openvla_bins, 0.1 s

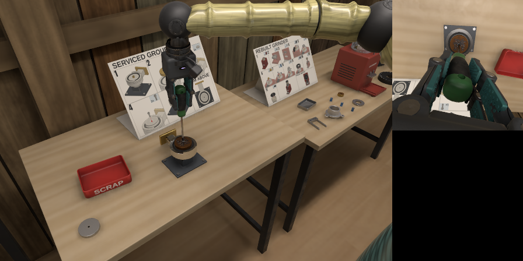R -47 -93 847, 0 74 67, -92 26 -29, 30. Camera 704, -2 -79 -62

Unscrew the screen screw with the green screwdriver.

128 128 128 126 99 104 48
